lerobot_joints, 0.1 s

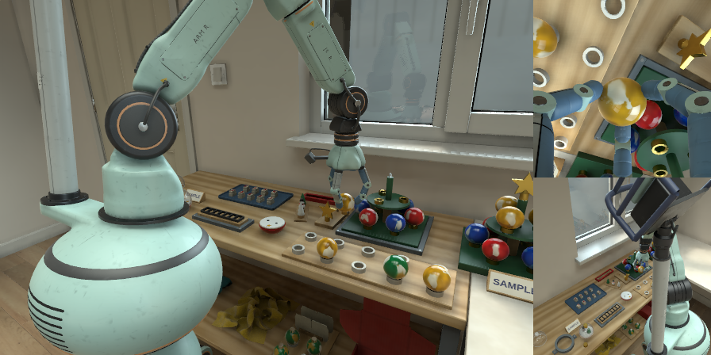R joints 35 29 113 9 31 -37, 352 -263 122, 0 -1 -100, 100 -8 0, 44, tips 0 -30 146, 26 15 146, -26 16 146. Torso joints 267. Base. Camera -394 -516 450, 79 52 -32, 54 -84 -4
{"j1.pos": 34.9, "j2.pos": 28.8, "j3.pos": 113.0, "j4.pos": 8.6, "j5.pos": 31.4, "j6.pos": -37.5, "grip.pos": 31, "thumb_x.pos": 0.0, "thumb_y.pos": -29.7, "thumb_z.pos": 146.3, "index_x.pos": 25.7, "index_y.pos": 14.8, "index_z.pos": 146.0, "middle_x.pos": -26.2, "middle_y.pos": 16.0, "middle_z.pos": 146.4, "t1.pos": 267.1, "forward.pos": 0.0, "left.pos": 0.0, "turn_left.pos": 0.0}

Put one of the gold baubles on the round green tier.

{"j1.pos": 30.5, "j2.pos": 29.4, "j3.pos": 106.9, "j4.pos": 7.4, "j5.pos": 36.7, "j6.pos": -30.7, "grip.pos": 20, "thumb_x.pos": 0.0, "thumb_y.pos": -16.3, "thumb_z.pos": 141.7, "index_x.pos": 10.4, "index_y.pos": 5.5, "index_z.pos": 139.7, "middle_x.pos": -9.8, "middle_y.pos": 6.0, "middle_z.pos": 139.7, "t1.pos": 267.0, "forward.pos": -0.1, "left.pos": -0.2, "turn_left.pos": 0.0}
